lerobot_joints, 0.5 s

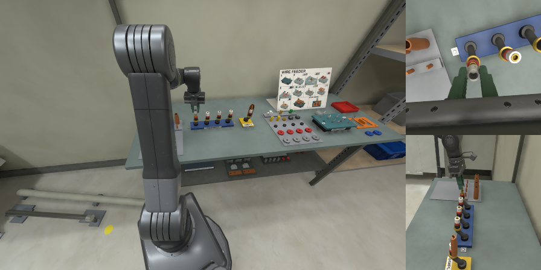R joints 30 34 76 -1 59 3, 519 -338 152, 16 -10 -98, -54 -84 0, 20. Torso joints 431. Base. Camera -97 -42 620, 62 -35 -70, -49 -87 0
{"j1.pos": 29.5, "j2.pos": 34.1, "j3.pos": 75.6, "j4.pos": -0.7, "j5.pos": 59.5, "j6.pos": 3.1, "grip.pos": 18, "t1.pos": 431.3, "forward.pos": 0.0, "left.pos": 0.0, "turn_left.pos": 0.0}

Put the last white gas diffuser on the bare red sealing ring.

{"j1.pos": 29.3, "j2.pos": 34.0, "j3.pos": 76.0, "j4.pos": -0.8, "j5.pos": 59.0, "j6.pos": 3.4, "grip.pos": 0, "t1.pos": 431.3, "forward.pos": 0.0, "left.pos": 0.1, "turn_left.pos": 0.0}
